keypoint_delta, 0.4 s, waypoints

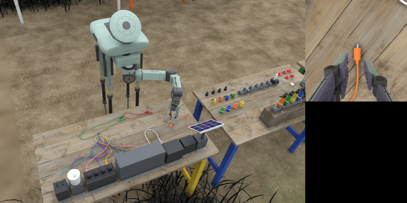R 266 1495 1316, -4 98 -21, -90 6 44, 26. Base. Camera 2399, 5 71 71, 100 -7 0

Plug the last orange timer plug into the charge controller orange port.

R501564499501499500501499499
